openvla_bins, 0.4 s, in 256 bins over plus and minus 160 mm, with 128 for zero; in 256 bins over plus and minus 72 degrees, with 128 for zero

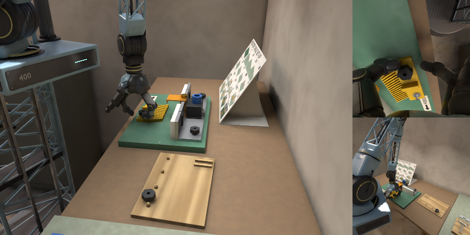R -151 -7 1095, 1 90 43, -88 -20 44, 40, tips 0 -35 159, 30 123 159, 0 29 160, -30 124 157. Base. Camera 518, -1 -90 -44

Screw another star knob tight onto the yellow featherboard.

154 124 136 128 128 128 62 128 128 128 128 128 128 128 128 128 128 128 128 128 128 128
